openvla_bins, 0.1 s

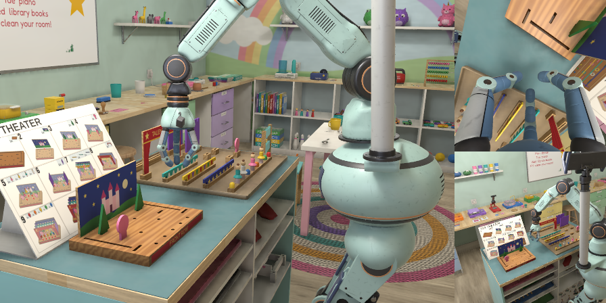R -137 26 1293, -2 99 14, -94 -6 33, 31, tips 0 -24 147, 20 12 146, -20 12 147. Base. Camera 476, 2 -97 -25

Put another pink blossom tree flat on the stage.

135 124 146 128 128 128 56 128 128 128 128 128 128 128 128 128 128 128 128
